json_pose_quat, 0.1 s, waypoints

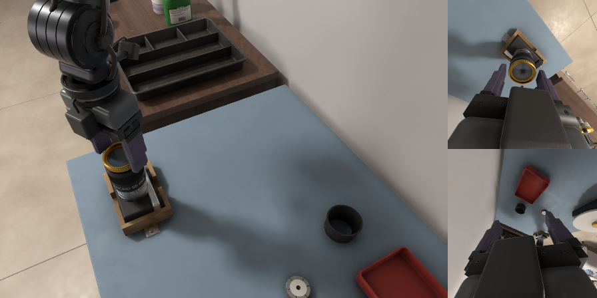R 530 -172 218, 7 53 -85, -78 -50 -37, 94. L 216 269 145, 0 0 -100, -54 84 0, 66. Base. Camera 212 -117 552, 28 59 -76, 89 -45 -1
{"right": {"position": [0.530, -0.172, 0.218], "rotation": [0.261, -0.860, 0.428, 0.091], "gripper": 0.094}, "left": {"position": [0.216, 0.269, 0.145], "rotation": [0.002, -0.280, 0.960, -0.001], "gripper": 0.066}, "base": [0.000, 0.000, 0.000]}

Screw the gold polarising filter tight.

{"right": {"position": [0.530, -0.171, 0.218]}, "left": {"position": [0.216, 0.269, 0.144], "rotation": [0.001, -0.589, 0.808, -0.001]}}
